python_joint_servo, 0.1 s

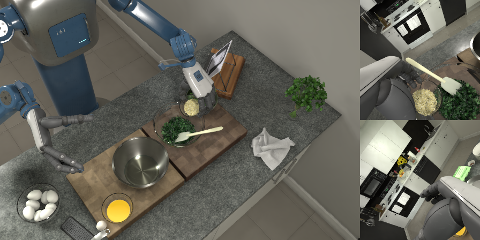R joints 40 51 -17 131 -146 73 -47, 758 -262 459, 69 71 -16, 67 -70 -23, 136, tips 21 -15 175, 30 148 177, 6 149 178, -18 150 173, -40 147 146. L joints 46 32 -25 114 36 -107 40, 743 238 221, -4 -6 -100, -100 -7 4, 90, tips 22 -11 177, 30 -125 178, 6 -121 178, -18 -116 173, -39 -119 155. Torso joints 460. Camera 1332 -397 1390, -40 39 -83, 64 76 5
right.servo_j([0.696, 0.886, -0.294, 2.288, -2.556, 1.266, -0.823])
right.gripper.move(0.136)
right.move_thumb(0.021, -0.015, 0.175)
right.move_index(0.030, 0.148, 0.177)
right.move_middle(0.006, 0.149, 0.178)
right.move_ring(-0.018, 0.150, 0.173)
right.move_little(-0.040, 0.147, 0.146)
left.servo_j([0.806, 0.557, -0.438, 1.987, 0.621, -1.872, 0.702])
left.gripper.move(0.090)
left.move_thumb(0.022, -0.011, 0.177)
left.move_index(0.030, -0.125, 0.178)
left.move_middle(0.006, -0.121, 0.178)
left.move_ring(-0.018, -0.116, 0.173)
left.move_little(-0.039, -0.119, 0.155)
torso.move(0.460)

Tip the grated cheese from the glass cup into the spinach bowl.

left.servo_j([0.857, 0.595, -0.518, 1.994, 0.704, -1.861, 0.696])
left.gripper.move(0.075)
left.move_thumb(0.023, -0.029, 0.176)
left.move_index(0.030, -0.112, 0.178)
left.move_middle(0.006, -0.113, 0.177)
left.move_ring(-0.018, -0.116, 0.172)
